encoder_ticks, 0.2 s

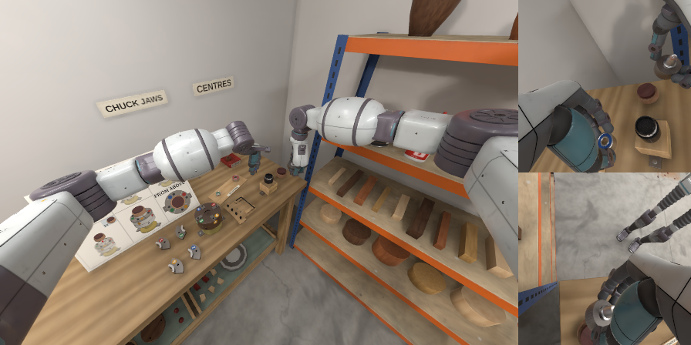R joints 105 31 -102 76 98 -78 -146, 824 -147 131, 55 15 -82, -82 -10 -57, 41, tips 21 26 153, 34 88 154, 9 88 155. L joints 82 34 -73 98 43 -74 55, 779 45 136, 0 0 -100, -99 15 0, 23, tips 21 -35 153, 34 -78 154, 8 -78 154. Torso joints 537. Base. Head 2 40. Camera 154 2 643, 76 2 -65, 3 -100 0
3240,2399,883,2912,3167,1160,388,41,21,26,153,34,88,154,9,88,155,2979,2432,1215,3160,2537,1211,2669,23,21,-35,153,34,-78,154,8,-78,154,537,0,0,2048,2066,2508

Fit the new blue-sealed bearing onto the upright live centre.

3239,2399,883,2912,3167,1161,388,27,23,49,148,32,76,151,9,78,152,2983,2392,1211,3138,2549,1229,2625,8,23,-54,148,33,-69,152,8,-70,151,537,0,0,2048,2066,2507
